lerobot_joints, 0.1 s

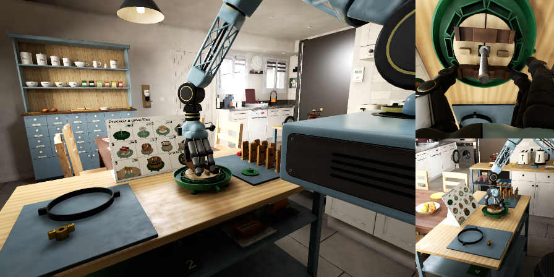R joints 14 47 23 106 -31 34 -143, 703 38 96, -1 0 -100, -99 14 1, 102, tips 0 -66 176, 30 94 176, 0 60 178, -30 103 173. Torso joints 610. Camera 8 475 360, 79 -58 -19, -59 -81 -2
{"j1.pos": 14.3, "j2.pos": 47.5, "j3.pos": 23.1, "j4.pos": 105.7, "j5.pos": -31.2, "j6.pos": 33.8, "j7.pos": -143.4, "grip.pos": 67, "thumb_x.pos": 0.0, "thumb_y.pos": -66.1, "thumb_z.pos": 175.6, "index_x.pos": 30.3, "index_y.pos": 94.3, "index_z.pos": 176.2, "middle_x.pos": 0.0, "middle_y.pos": 59.7, "middle_z.pos": 177.8, "ring_x.pos": -30.3, "ring_y.pos": 103.0, "ring_z.pos": 173.4, "t1.pos": 609.7}

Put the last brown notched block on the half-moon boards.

{"j1.pos": 14.2, "j2.pos": 47.3, "j3.pos": 22.7, "j4.pos": 106.0, "j5.pos": -31.4, "j6.pos": 33.0, "j7.pos": -142.8, "grip.pos": 57, "thumb_x.pos": 0.0, "thumb_y.pos": -28.2, "thumb_z.pos": 171.9, "index_x.pos": 30.3, "index_y.pos": 94.1, "index_z.pos": 176.2, "middle_x.pos": 0.0, "middle_y.pos": 4.3, "middle_z.pos": 164.9, "ring_x.pos": -30.3, "ring_y.pos": 107.6, "ring_z.pos": 170.8, "t1.pos": 609.7}
